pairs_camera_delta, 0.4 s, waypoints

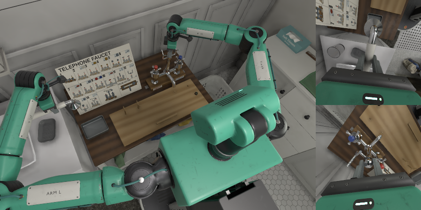R 72 -305 1156, -6 47 88, -9 88 -47, 28. L -456 14 862, -7 46 88, 49 78 -38, 23. Base. Camera 1141, 7 -46 -88

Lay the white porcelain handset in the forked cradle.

R: position x=-1 y=+1 z=+0 rotation rx=-0.1 ry=-1.9 rz=-3.2 grip=+13 | L: position x=+0 y=+0 z=-1 rotation rx=+0.1 ry=+0.1 rz=+0.0 grip=-23 | base forward=+0 left=+0 turn_left=+0.0
